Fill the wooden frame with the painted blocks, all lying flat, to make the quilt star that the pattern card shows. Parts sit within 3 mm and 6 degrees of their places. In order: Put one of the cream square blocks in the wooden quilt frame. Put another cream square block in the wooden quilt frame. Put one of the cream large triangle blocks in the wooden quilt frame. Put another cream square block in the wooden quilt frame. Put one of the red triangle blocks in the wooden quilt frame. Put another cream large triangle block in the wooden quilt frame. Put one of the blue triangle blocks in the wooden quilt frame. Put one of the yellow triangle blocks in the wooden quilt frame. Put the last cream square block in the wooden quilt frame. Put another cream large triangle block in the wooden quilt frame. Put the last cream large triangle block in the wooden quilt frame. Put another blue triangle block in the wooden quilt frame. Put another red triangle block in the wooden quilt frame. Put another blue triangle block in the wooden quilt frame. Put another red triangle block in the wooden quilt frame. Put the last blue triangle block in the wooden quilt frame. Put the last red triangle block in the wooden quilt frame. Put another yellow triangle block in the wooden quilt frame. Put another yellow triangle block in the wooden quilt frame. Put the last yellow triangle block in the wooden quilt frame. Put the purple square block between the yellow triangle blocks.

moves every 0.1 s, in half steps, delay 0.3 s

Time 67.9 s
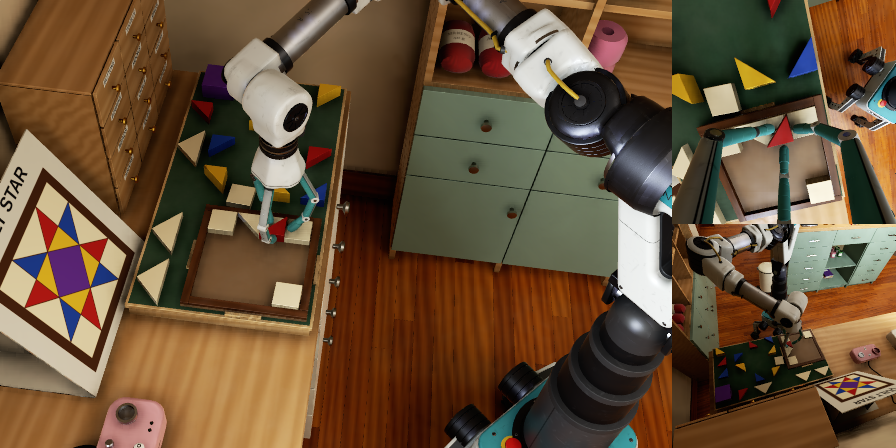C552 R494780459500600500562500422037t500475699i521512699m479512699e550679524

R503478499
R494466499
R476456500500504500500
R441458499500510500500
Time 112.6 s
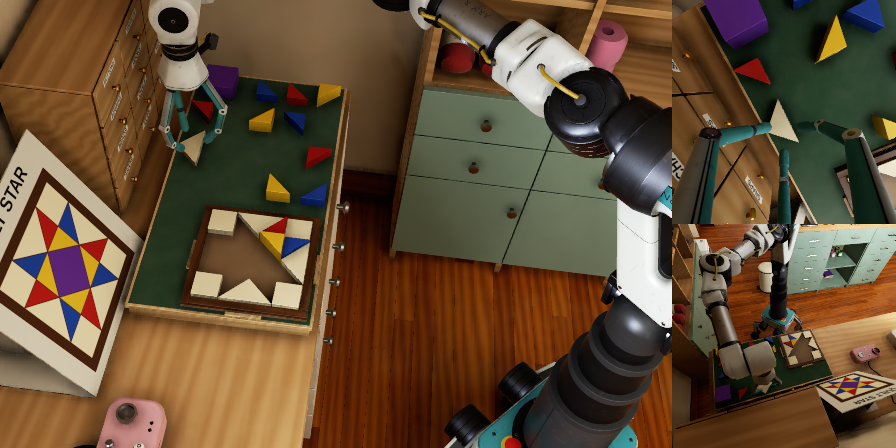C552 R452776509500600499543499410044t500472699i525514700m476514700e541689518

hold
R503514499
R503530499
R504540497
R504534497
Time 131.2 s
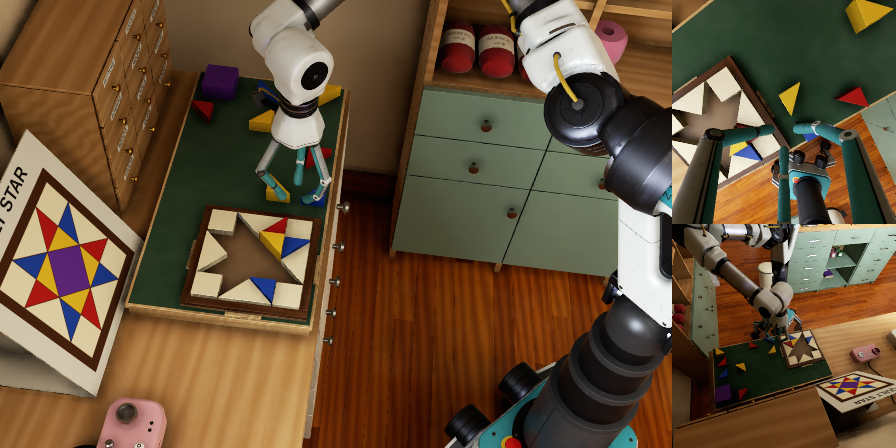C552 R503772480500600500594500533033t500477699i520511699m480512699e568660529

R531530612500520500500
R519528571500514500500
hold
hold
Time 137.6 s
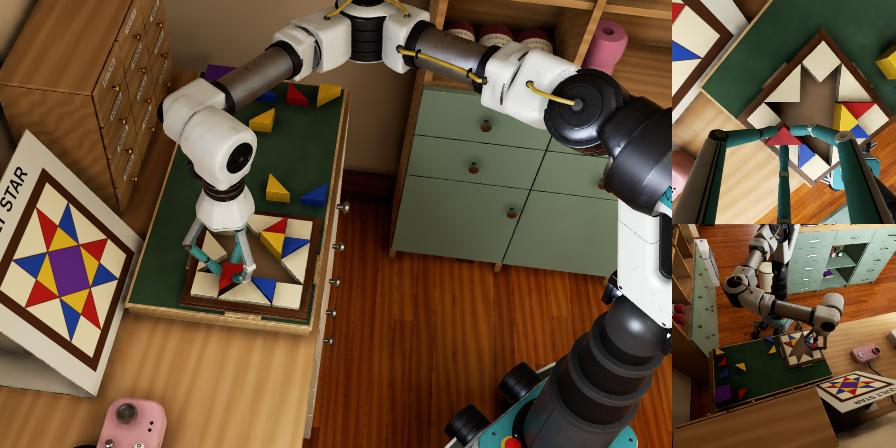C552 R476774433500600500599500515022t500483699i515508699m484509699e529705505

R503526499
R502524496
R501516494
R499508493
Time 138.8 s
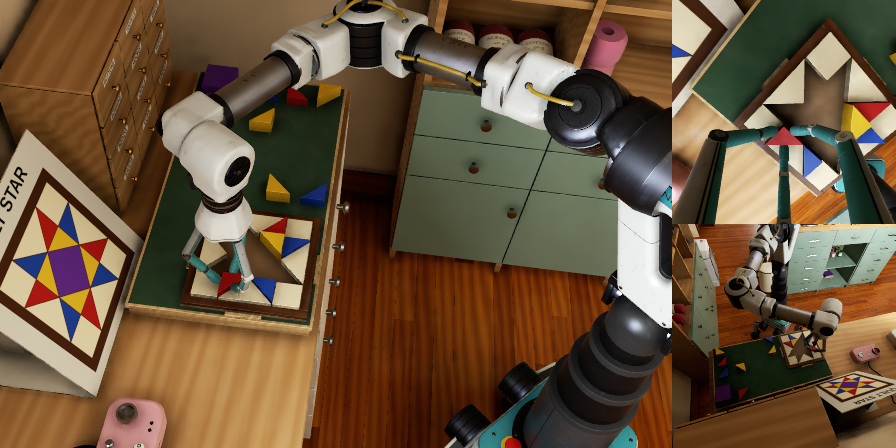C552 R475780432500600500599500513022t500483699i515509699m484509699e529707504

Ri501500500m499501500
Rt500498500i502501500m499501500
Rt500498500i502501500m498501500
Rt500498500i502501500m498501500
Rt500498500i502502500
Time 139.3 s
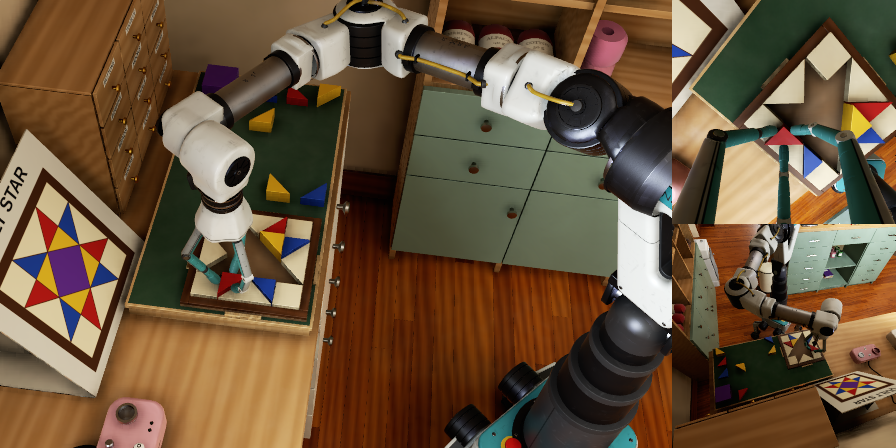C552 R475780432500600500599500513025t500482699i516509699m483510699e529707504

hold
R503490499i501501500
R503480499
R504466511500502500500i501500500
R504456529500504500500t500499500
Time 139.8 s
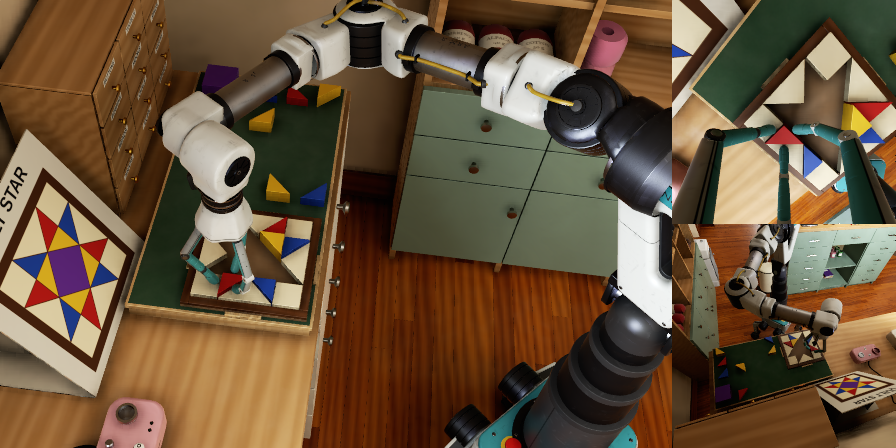C552 R475780432500600500599500513030t500479699i519511699m481511699e529707504

R508458563500508500500t500499501
R510470604500514500500t500499501m499501500
R512484638500518500500
R514490657500520500500t500499500
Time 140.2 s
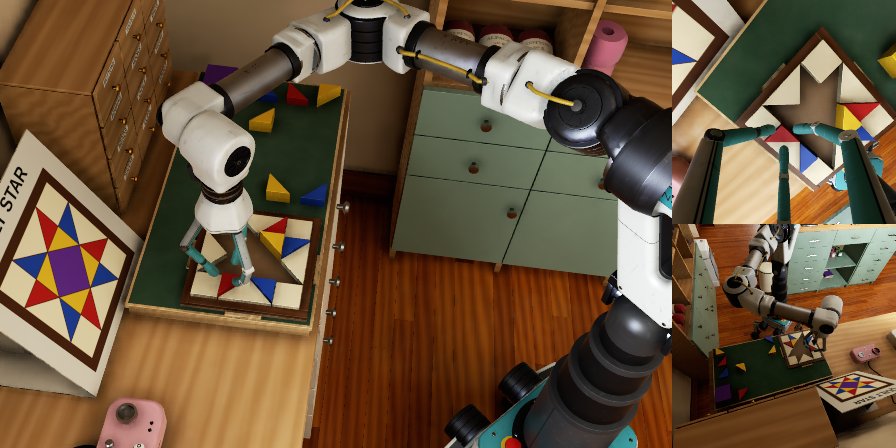C552 R475775435500600500599500512031t500478699i519511699m481511699e529705505

R513492663500520500500
R514494666500520500500e581376549
R514494668500522500500
R514494668500522500500
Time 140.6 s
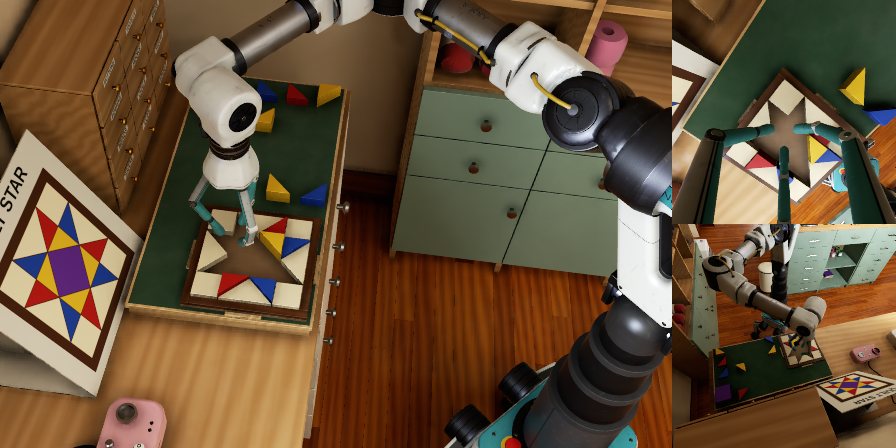C552 R477773455500600500600500503033t500477700i520511699m480512699e538689516

R515494671500522500500
R513494670499522502500
R515496671499520502500
R515496669500520500500
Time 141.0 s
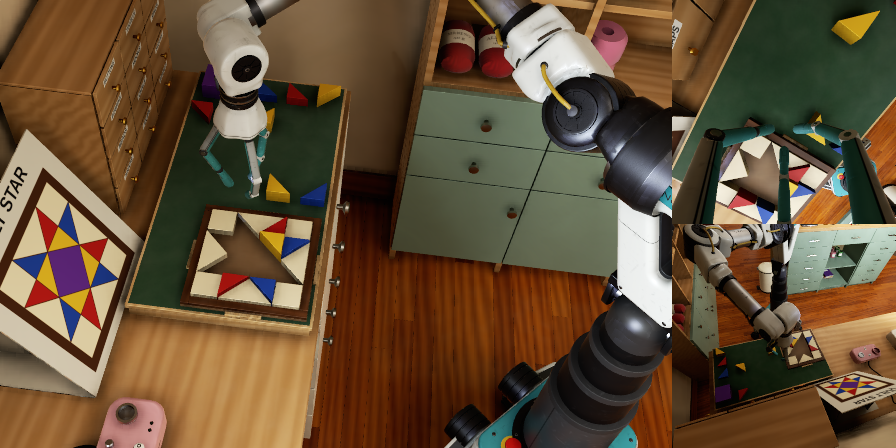C552 R479773485500600500600500491033t500477700i520511699m480512699e553668524

R515496669502520501500e538494518
R515496669502522501500e529508518
R515496669502522501500
R515496669502522501500
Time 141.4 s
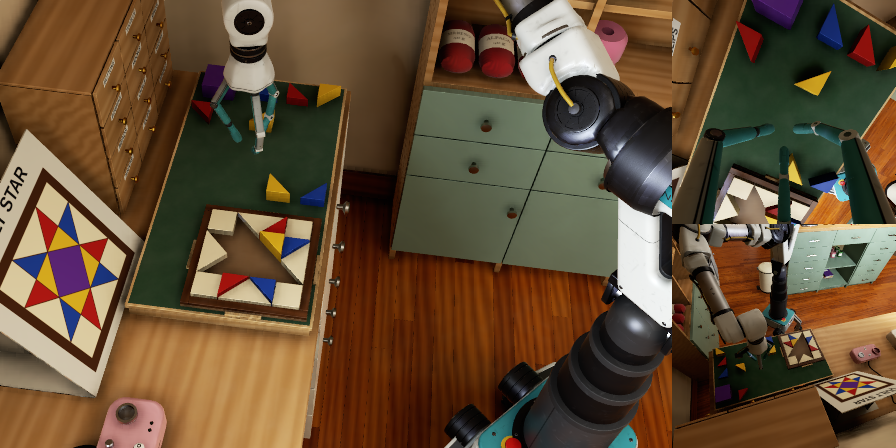C552 R480773508500600499598499481033t500477700i520511699m480512699e560663526

R514502653502518501500
R512508625502516501500
R509512588
R507508550
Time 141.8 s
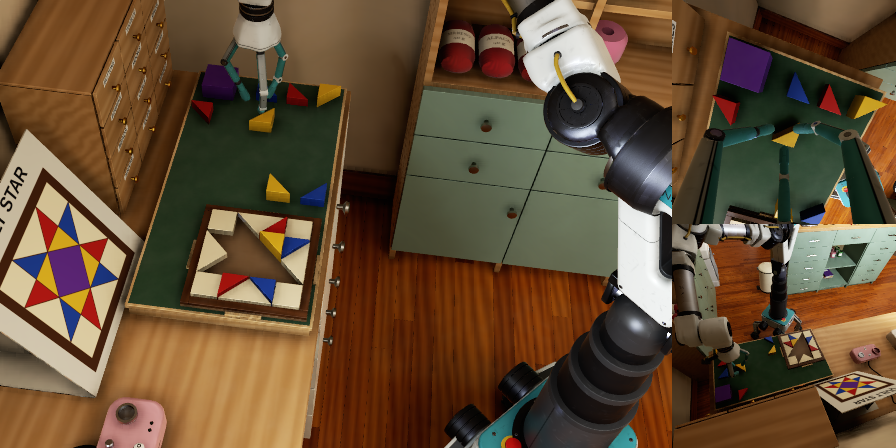C552 R482773534500600500595500469033t500477700i520511699m480512699e565663529

R505502522
hold
hold
hold
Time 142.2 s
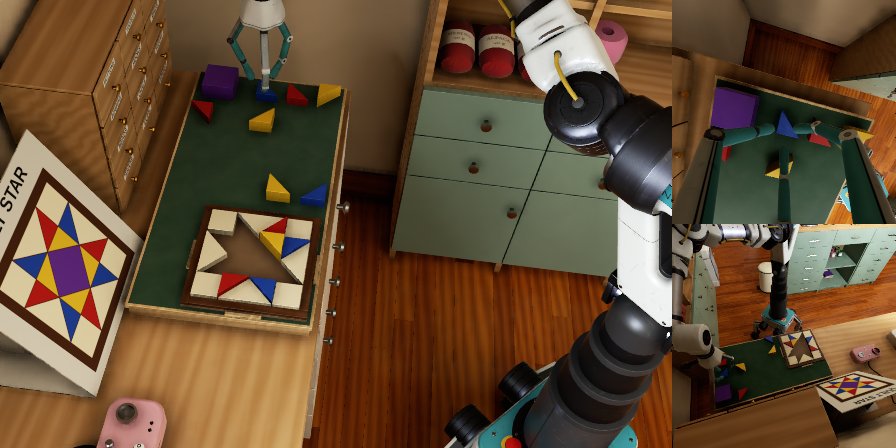C552 R483775548500600500593500464033t500477700i520511699m480512699e566666530

hold
hold
hold
R502496496
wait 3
R502510496500502500500
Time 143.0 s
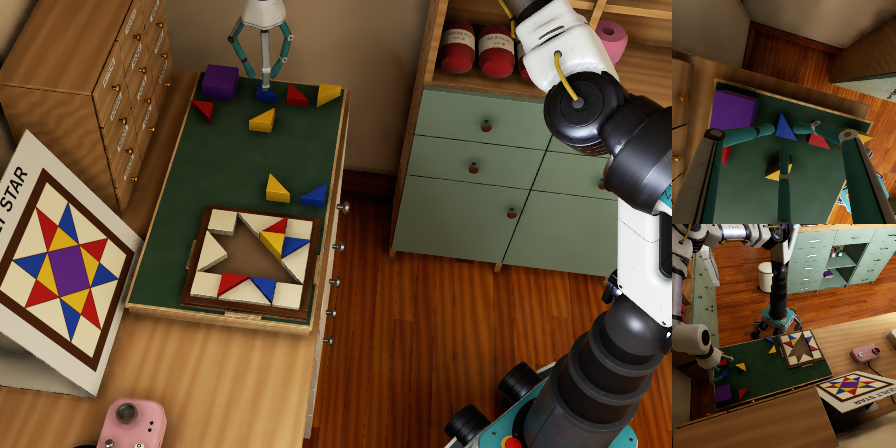C552 R483774549500600500593500464033t500477700i520511699m480512699e566666530

R503524495
R503534495
R502536496
R502530496
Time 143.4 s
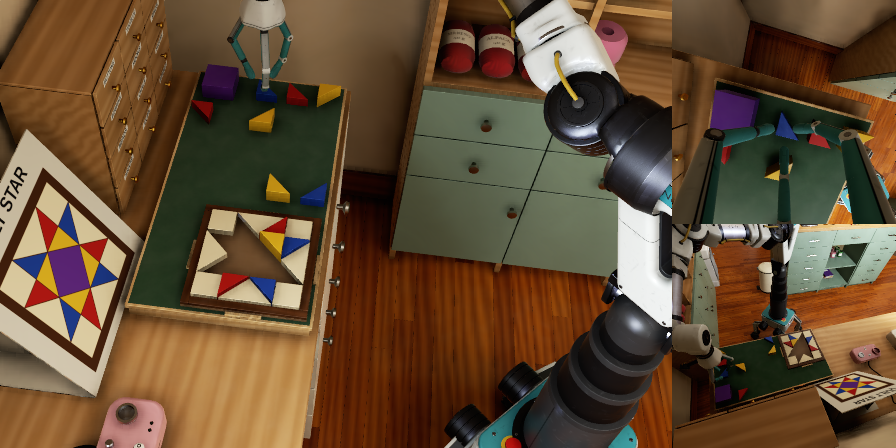C552 R483776548500600500593500464033t500477700i520511699m480512699e565666530

R503522499
hold
hold
hold
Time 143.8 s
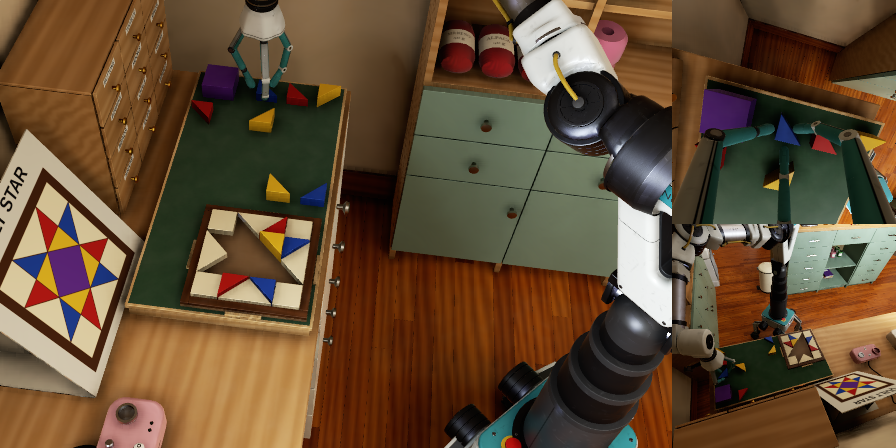C552 R483781548500600500593500463033t500477700i520511699m480512699e564668530

hold
Rt500503500i498499500m502499500
Rt500505500i496498500m504497500
Rt500505500
Rt500504500i497498500m504498500
Rt500504499i495497499m505497499
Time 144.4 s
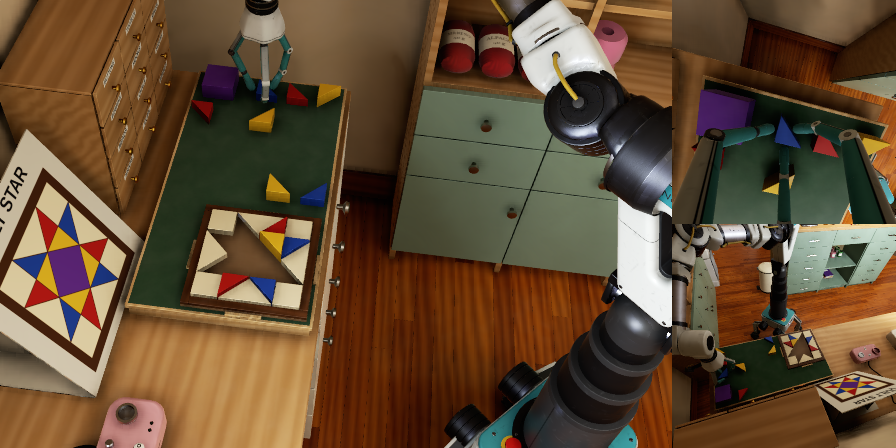C552 R483782548500600500593500463033t500477699i519511699m480512699e563669530

Rt500508497i490494496m510494496
R503494499t500508497i490494496
R503476499t500508497i489493496m510494496
R503454495t500508498m510495497
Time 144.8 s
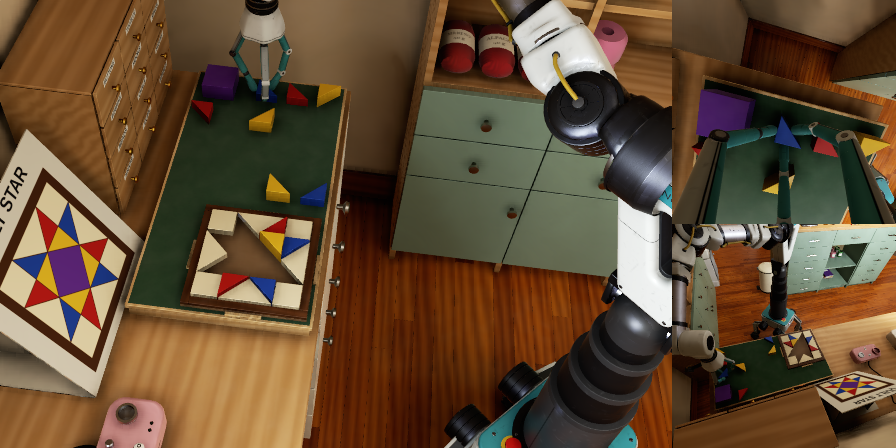C552 R483782548500600500593500463024t500482699i516509699m484509699e563669530

R501434478
R502426454
R498442415e504478495
R495464378
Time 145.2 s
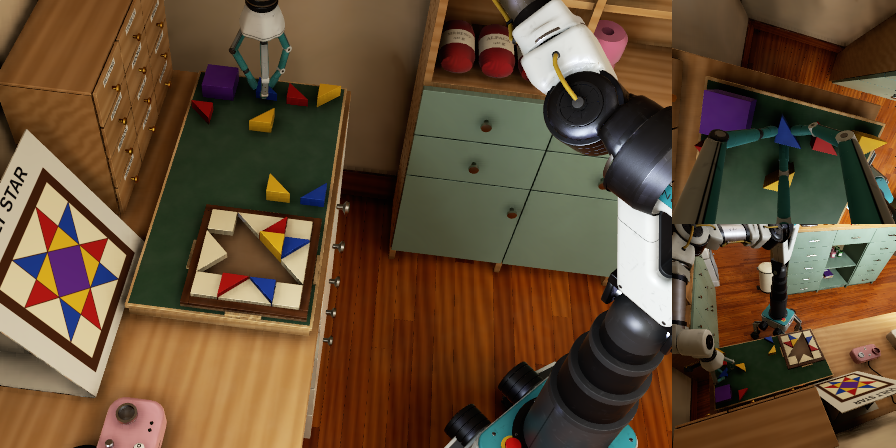C552 R483778548500600500593500463022t500483699i515509699m485508699e565666530

R495484352
R494492340
R495496336
R494496334
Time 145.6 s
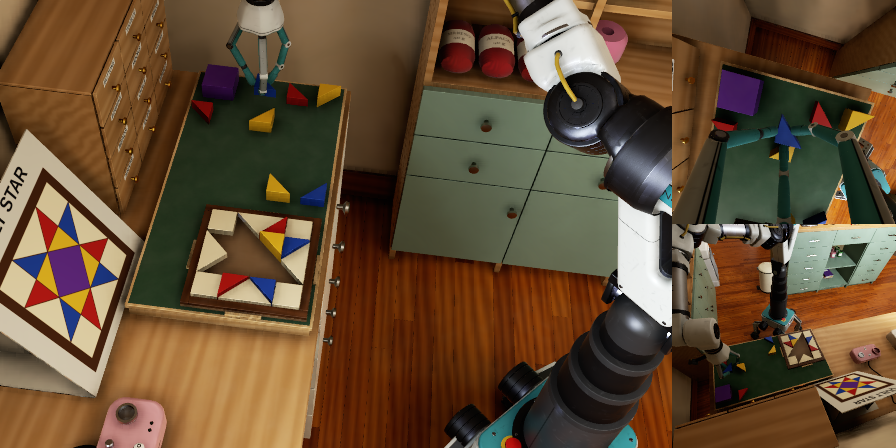C552 R483771538500600500593500463022t500483699i515509699m485508699e566662529

R496496335
R496496335e450528483
R496498335
R494498334497500501500
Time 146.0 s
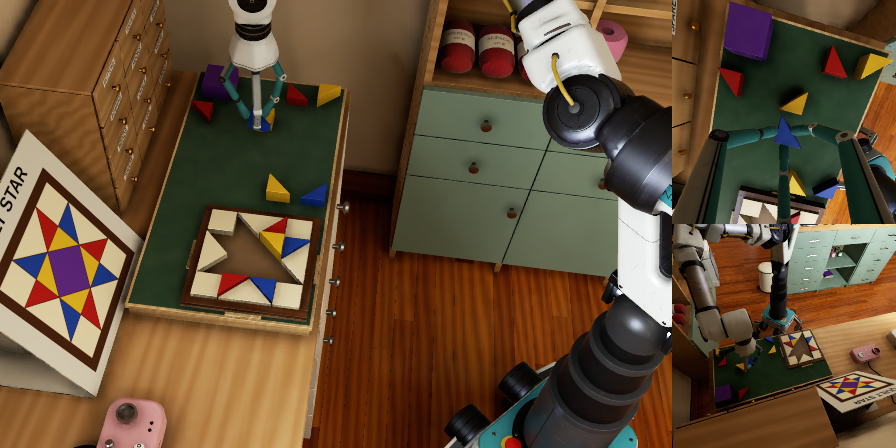C552 R481770513500600501593500463022t500483699i515509699m485508699e563659527

R494502334
R496506339
R497508361
R498508393
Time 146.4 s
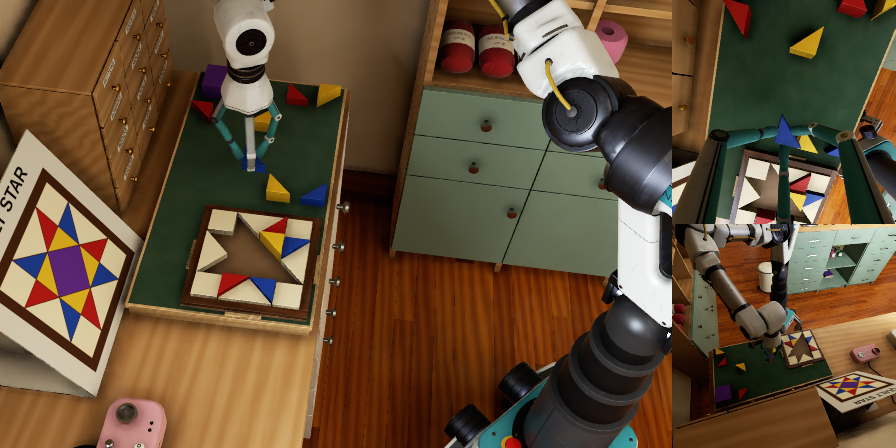C552 R480770484500600500593500464022t500483699i515509699m485508699e553665523

R501504432
hold
hold
hold
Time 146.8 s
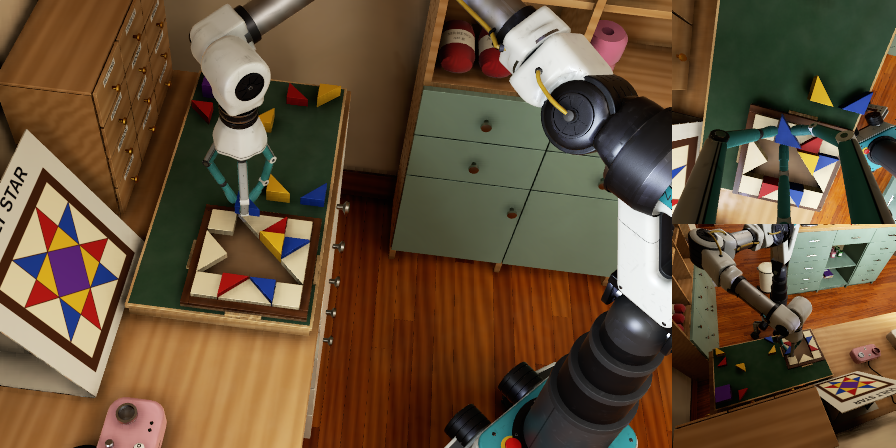C552 R479772464500600500593500464022t500483699i515509699m485508699e545674520

hold
hold
R501502498
R501508498500498500500
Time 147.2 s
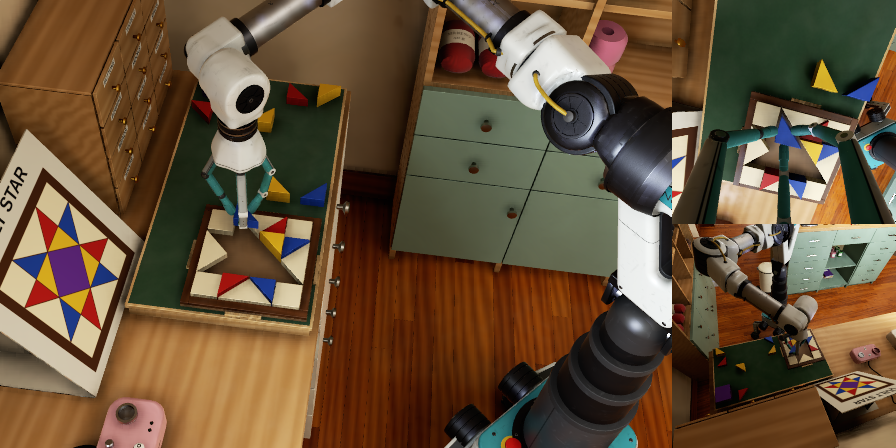C552 R479772460500600500593500463022t500483699i515509699m485508699e543677519

R501520498
R502532501t500507498m510496497
R502536501
R501534503
R500522504
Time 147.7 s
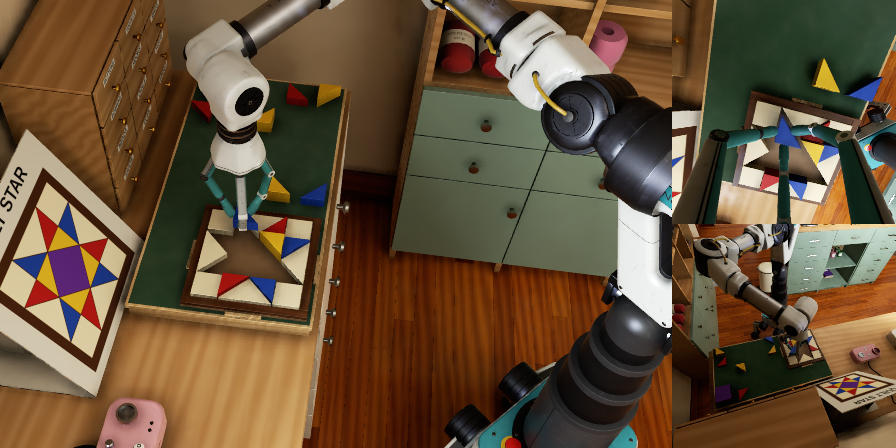C552 R479774460500600500593500464022t500483699i515509699m485508699e542679519

R501512507
hold
hold
hold
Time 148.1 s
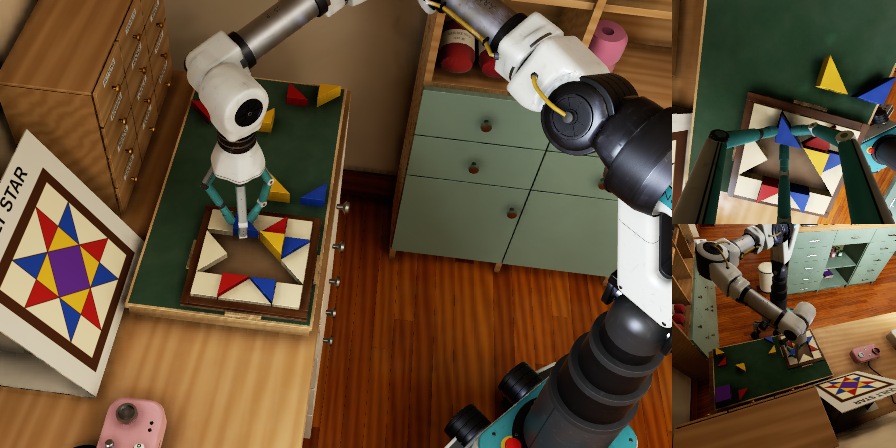C552 R478779460500600500593500464022t500483699i515509699m485509699e542680519

hold
hold
hold
R504496502
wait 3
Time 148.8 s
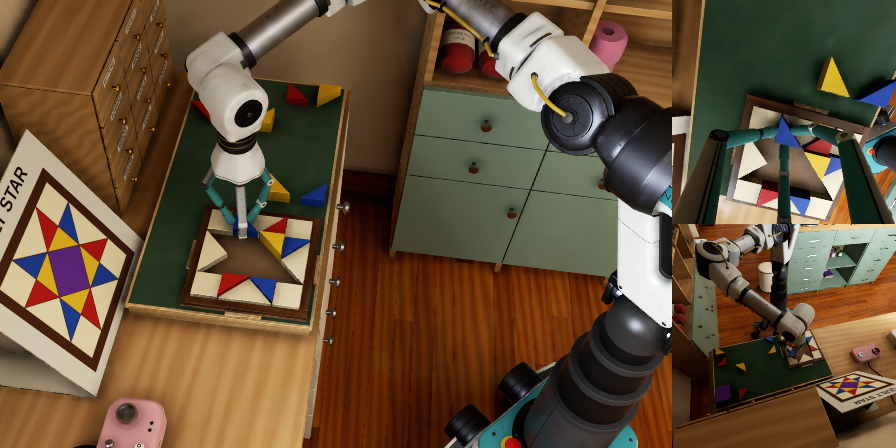C552 R478780461500600500593500464022t500483699i515509699m485509699e542680519

R503498499t500505499i491496498m507497498
Rt500502499i497499499m503499499
Rt500499500i501500500m499500500
Rt500499500i501500500m499501500
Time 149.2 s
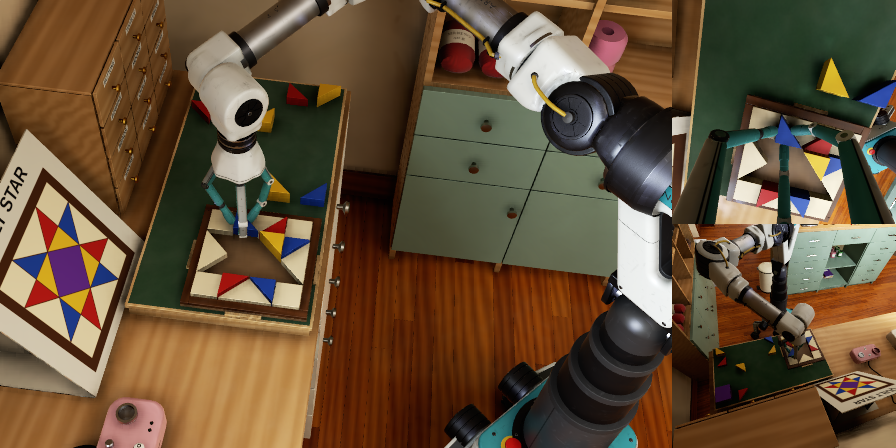C552 R478780461500600500593500464022t500483699i516509699m485509699e542680519

Rt500498500i502501500m498501500
Rt500497500i502501500m498501500
Ri503501500m498501500
Ri502501500
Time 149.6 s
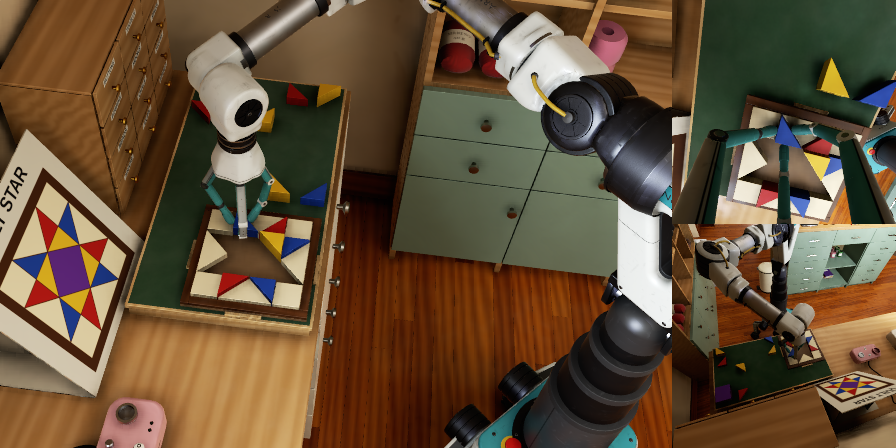C552 R478780461500600500593500464025t500482699i517510699m484510699e542680519

R503494499
R503484499
R504472502
R508460517t500499500m499500500
R512454541t500498500m499501500
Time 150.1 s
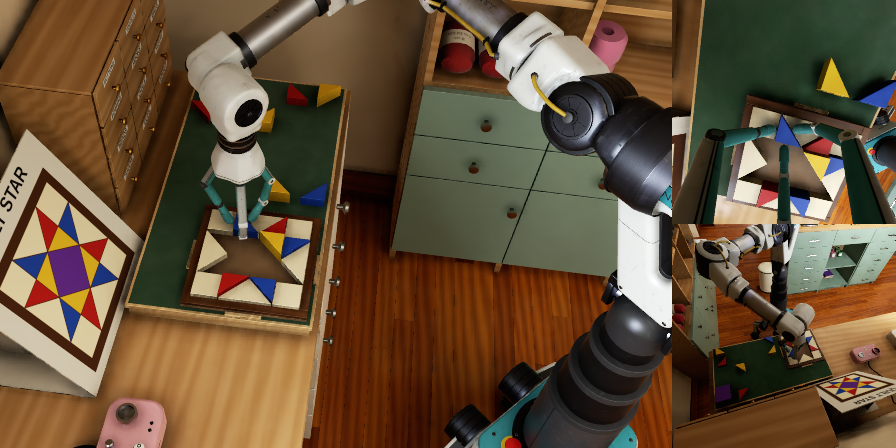C552 R478780461500600500593500464030t500479699i519511699m482511699e542680519

R521462581
R531476617e564418524
R537486641
R539494656
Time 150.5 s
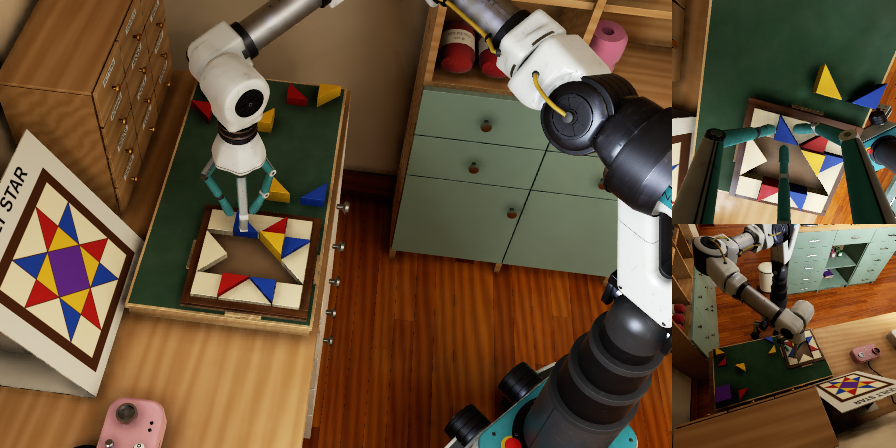C552 R479775463500600500593500464032t500478699i519511699m481511699e544675520

R539496660
R541496661
R541496661
R541496661
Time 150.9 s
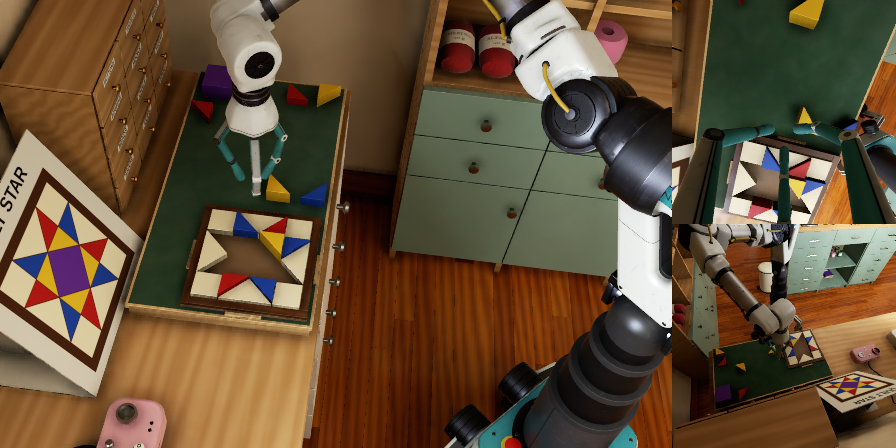C552 R484773483500600500593500464033t500477699i519511699m481512699e555662523

R542498659e557500525
R542498659e552510525
R542498659e546518524
R542500655e538524522
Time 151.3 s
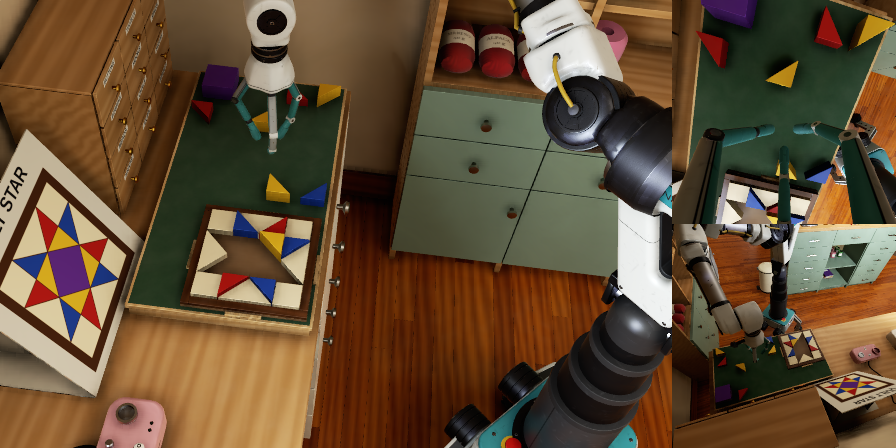C552 R490772511500600499593500464033t500477699i519511699m481512699e569655528

R534510633e524530520
R528522604
R518522564
hold
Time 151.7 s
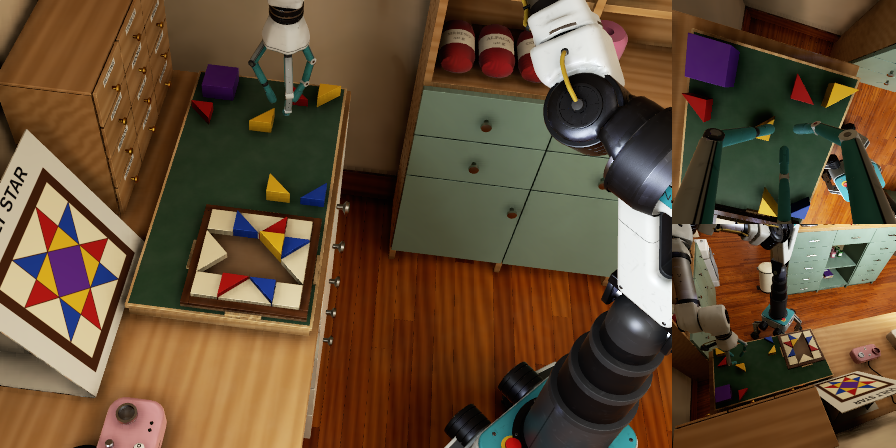C552 R495773533500600499593500464033t500477699i519511699m481512699e576656530

R506504512
hold
hold
hold
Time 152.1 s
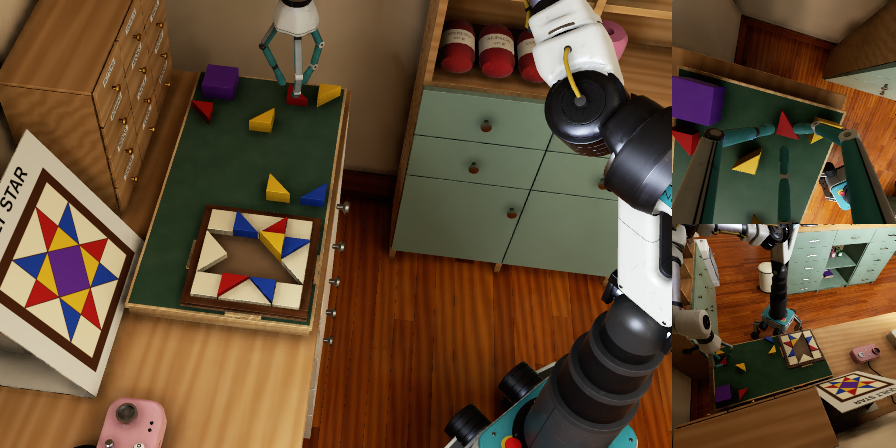C552 R499776547500600499593500464033t500477699i519511699m481512699e578659532

hold
hold
hold
R499498497
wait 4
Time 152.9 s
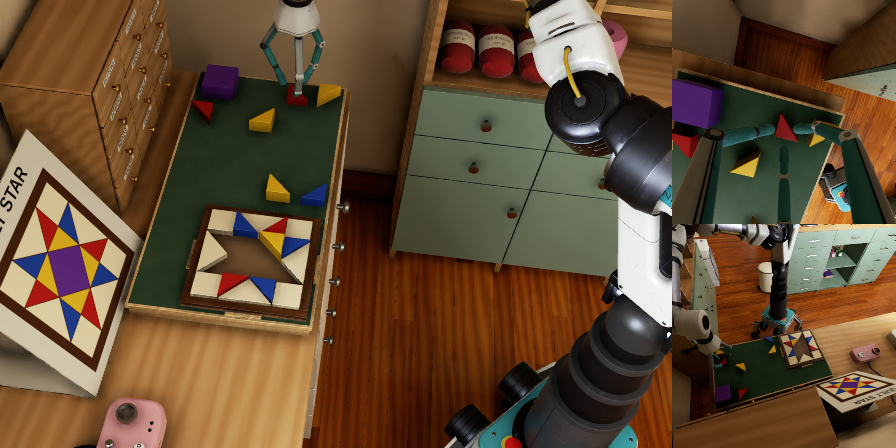C552 R499776547500600500593500464033t500477699i519511699m481512699e578659532

R502512496500502500500
R503524495
R503532495
R504528497
R503518499
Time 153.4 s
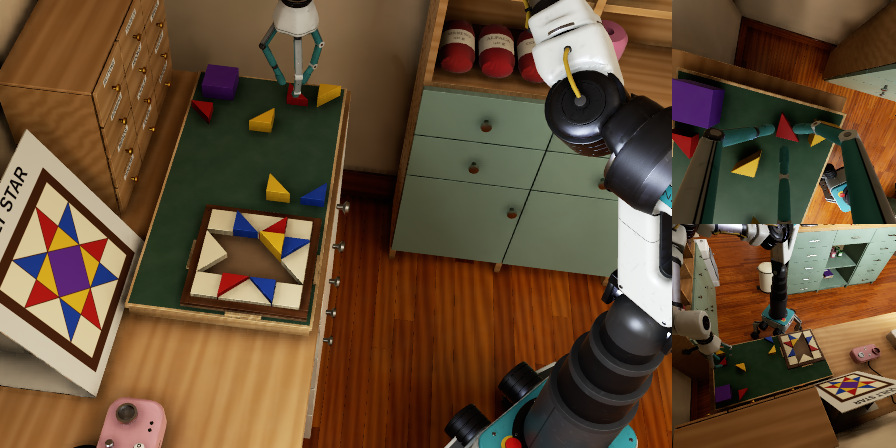C552 R499777547500600500593500464033t500477699i519511699m481512699e577660532

hold
hold
hold
hold
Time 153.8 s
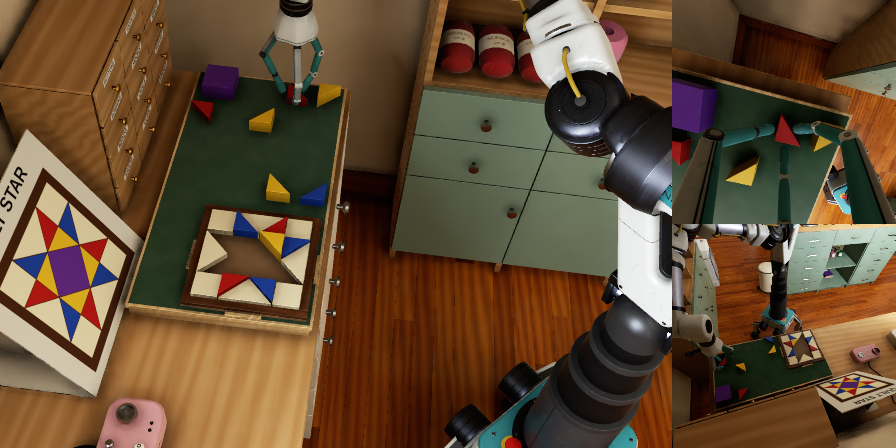C552 R499782547500600500593500463033t500477699i519511699m481512699e576662533

Rt500501500i498499500m502499500
Rt500504500i496498500m504498500
hold
Rt500504500i497498500m503498500
Rt500500501
Rt500504499i494496498m506496498
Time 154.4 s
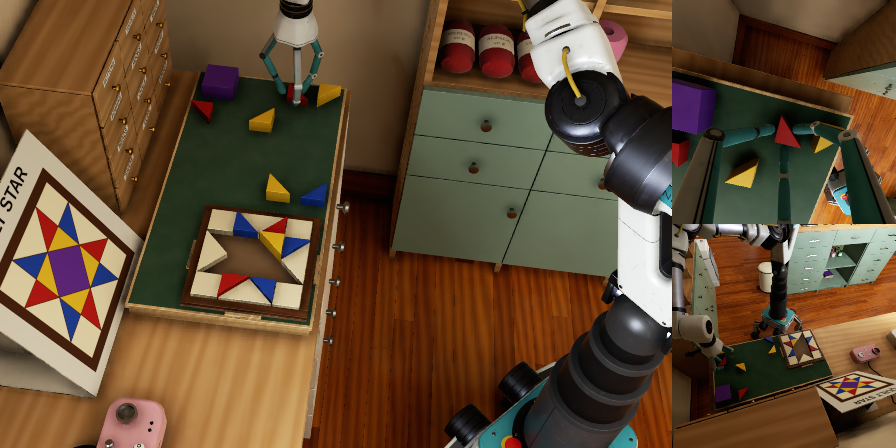C552 R499782547500600500593500463027t500479699i517510699m483510699e576662533

R503494499t500507497i490494496m510494496
R503478499t500507497
R503456495t500507498i489494497m510494497
R502444477m510495497
R501442452
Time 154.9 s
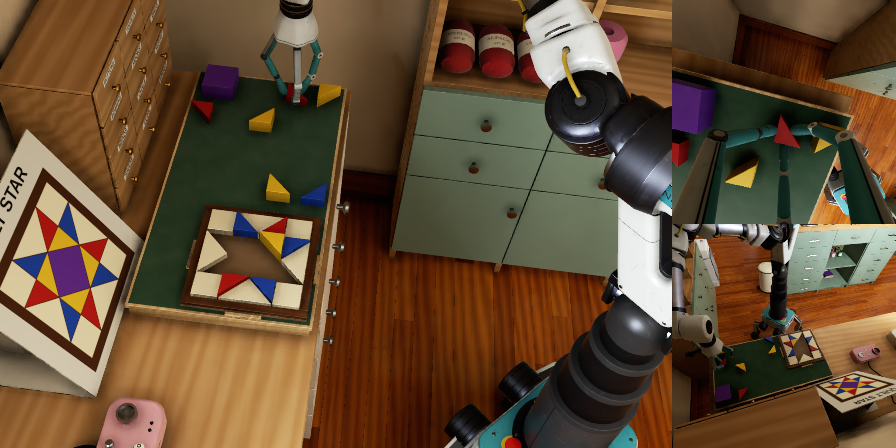C552 R499782547500600500593500463023t500482699i515509699m485509699e576662533

R502456408
R501470368e489472486
R501480339e479476483
R501484324e469480481
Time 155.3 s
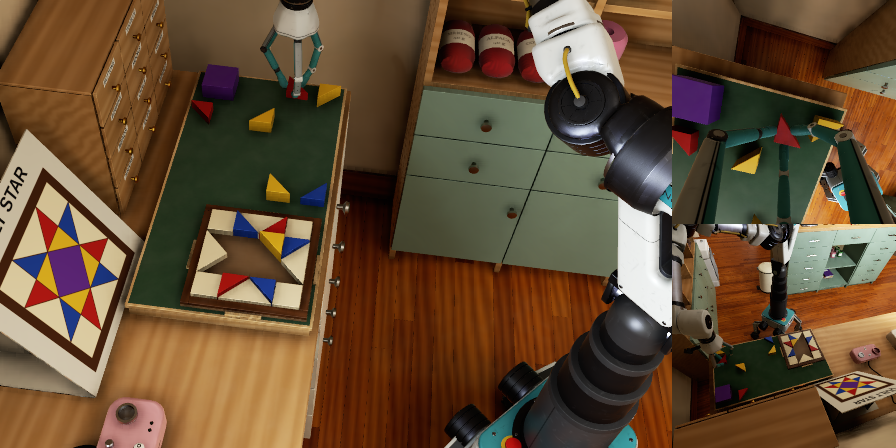C552 R499774543500600500593500463022t500482699i515509699m485508699e578656531

R500486321e459484479
R501486319e451490477
R501486319e443498475
R502488317e434508476
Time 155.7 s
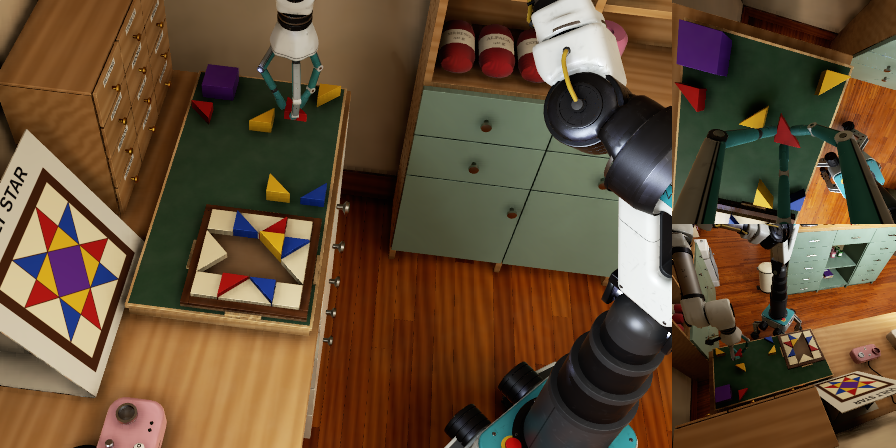C552 R498771522500600500593500463022t500482699i515509699m485508699e576652529

R501488319e428518475
R501488319e422530474
R503490320e413544472
R503494320e405562471
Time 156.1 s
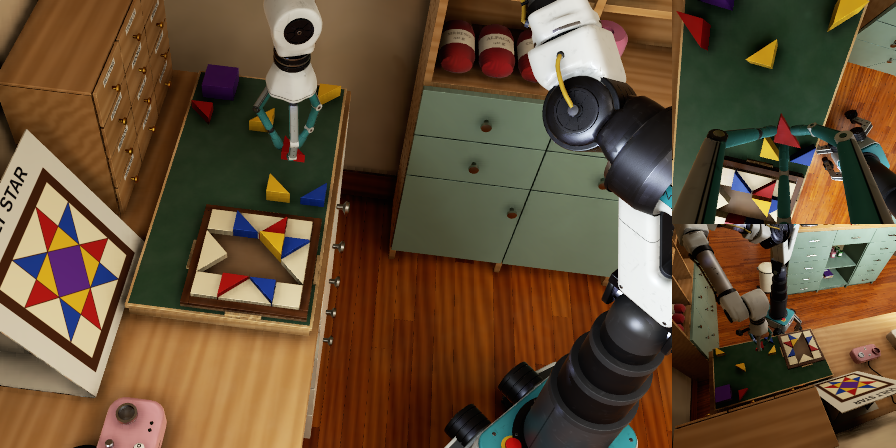C552 R498770494500600500593500463022t500482699i515509699m485508699e569649525

R503496320e398590472
R503500325
R503510349
R503520382
